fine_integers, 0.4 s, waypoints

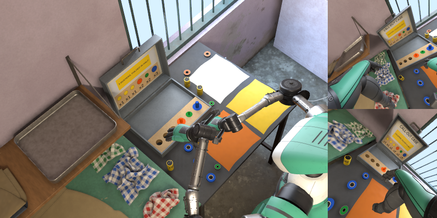R 504 -57 180, -1 -1 -100, 100 -7 -1, 72, tips 15 3 125, 24 90 126, 6 91 125, -10 40 66, -22 39 60. L 513 124 394, 0 0 -100, -100 0 0, 96, tips 15 12 123, 21 -106 124, 4 -106 125, -13 -107 122, -28 -104 102. Base. Camera 37 689 1751, 39 -39 -83, -80 -59 -10
50377,-5710,17990,23020,21354,-156,7211,1510,337,12462,2378,9036,12562,595,9061,12533,-968,4036,6630,-2159,3932,6001,51296,12417,39436,22209,-22209,-21,9600,1510,1200,12309,2108,-10565,12424,400,-10618,12530,-1252,-10690,12154,-2812,-10437,10222,0,0,0

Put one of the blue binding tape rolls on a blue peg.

51508,-963,11854,23008,21353,-83,7250,1522,329,12473,2377,9010,12556,595,9078,12534,-968,4037,6636,-2145,3932,6012,51293,12414,39435,22203,-22207,-11,9600,1510,1200,12309,2108,-10565,12424,400,-10618,12530,-1252,-10690,12154,-2812,-10437,10222,0,1,0
